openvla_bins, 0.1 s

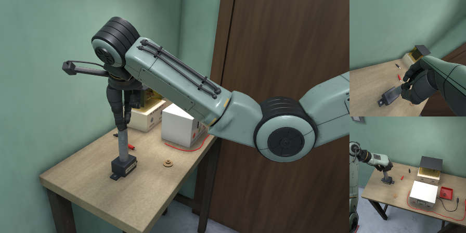R -145 11 652, -7 89 45, -3 -45 89, 22, tips 18 35 148, 31 76 150, 8 76 150, -13 51 67. Camera 484, 6 -89 -45

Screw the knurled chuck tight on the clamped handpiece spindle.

128 128 128 130 101 114 51 128 128 128 128 129 128 128 128 128 128 128 130
